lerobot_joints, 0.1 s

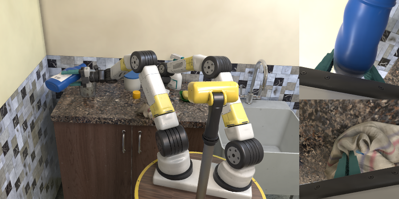R joints -42 45 7 80 4 55 44, 481 330 21, -11 24 -96, -1 -97 -24, 4. L joints 30 37 -22 87 -103 61 -131, 412 827 181, -29 95 -6, 10 -4 -99, 61. Camera -1008 35 947, 85 18 -49, 23 -97 4
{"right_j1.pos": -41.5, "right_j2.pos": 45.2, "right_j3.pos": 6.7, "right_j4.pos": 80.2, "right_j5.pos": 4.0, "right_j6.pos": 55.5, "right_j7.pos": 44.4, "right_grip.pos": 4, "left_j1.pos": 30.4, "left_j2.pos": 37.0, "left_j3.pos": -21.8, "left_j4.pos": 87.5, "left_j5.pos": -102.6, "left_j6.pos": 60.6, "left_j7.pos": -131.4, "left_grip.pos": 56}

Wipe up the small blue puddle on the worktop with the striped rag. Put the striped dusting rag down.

{"right_j1.pos": -40.2, "right_j2.pos": 48.3, "right_j3.pos": 6.2, "right_j4.pos": 74.6, "right_j5.pos": 3.4, "right_j6.pos": 58.5, "right_j7.pos": 43.1, "right_grip.pos": 1, "left_j1.pos": 30.4, "left_j2.pos": 37.0, "left_j3.pos": -21.8, "left_j4.pos": 87.4, "left_j5.pos": -102.7, "left_j6.pos": 60.7, "left_j7.pos": -131.4, "left_grip.pos": 49}
